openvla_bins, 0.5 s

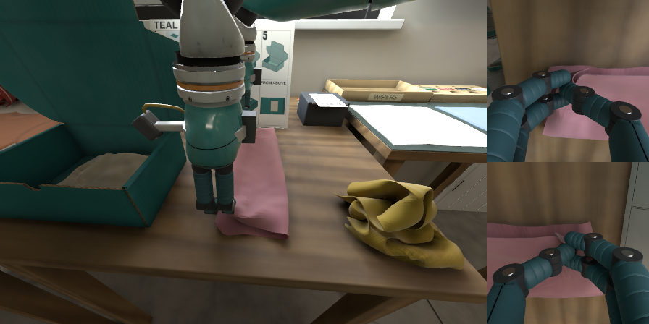R -6 -98 446, 0 79 61, 8 -61 79, 0, tips 0 -2 142, 12 5 145, -12 1 144. L -30 54 249, -1 79 61, 8 -61 79, 0, tips 0 0 141, 12 -5 145, -12 -3 144. Base. Head -12 38. Camera 240, 0 -79 -61

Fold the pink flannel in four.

122 141 130 128 128 128 0 128 128 128 128 128 128 128 128 128 124 133 141 128 128 128 0 128 128 128 128 128 128 128 128 128 128 128 128 128 128
